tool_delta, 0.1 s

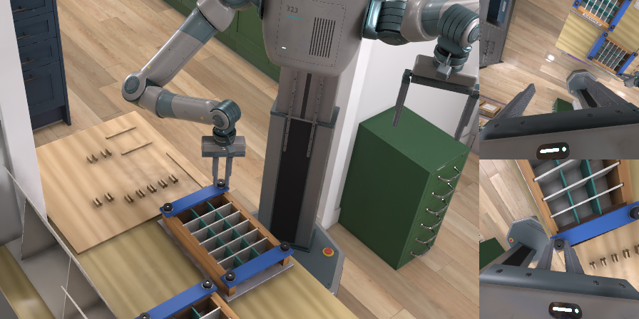R 39 1368 1501, 0 100 0, -100 0 -9, 25. L 488 867 1170, 0 100 0, -96 0 28, 128. Base. Camera 2320, 5 65 76, 100 -7 0

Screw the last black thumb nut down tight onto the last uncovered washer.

R499500501500500581494 L500500500 B500500500
